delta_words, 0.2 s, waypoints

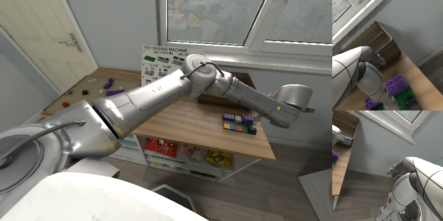R 593 286 105, 0 100 0, 63 0 78, 104, tips 9 -10 133, 25 112 135, 7 113 135, -11 113 131. L 467 456 383, 0 100 0, -25 0 -97, 73, tips 9 10 133, 17 -112 134, 7 -47 82, -11 -44 71. Base. Head 24 48. Camera 533, 0 74 67, 100 0 0

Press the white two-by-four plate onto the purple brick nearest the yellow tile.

R right 0 L right 0 open 1t501501501i500500500m500500498r500500500 B500500500
